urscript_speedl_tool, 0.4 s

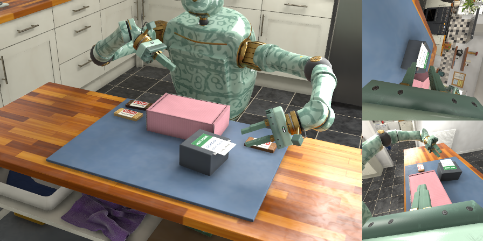R -25 556 1437, 74 46 -49, -50 -12 -86, 0. L 204 656 1133, -93 37 3, -36 -92 17, 32. Base. Camera 774, 1 47 88, 100 -1 0

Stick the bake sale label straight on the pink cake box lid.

speedl(in_tool([0.000, 0.000, 0.000, 0.00, 0.00, 0.00]), a=5) # right
rq_move(254) # right
speedl(in_tool([-0.004, -0.028, 0.100, -0.23, 0.07, -0.02]), a=5) # left
rq_move(181) # left
set_base([0.000, 0.000, 0.000])
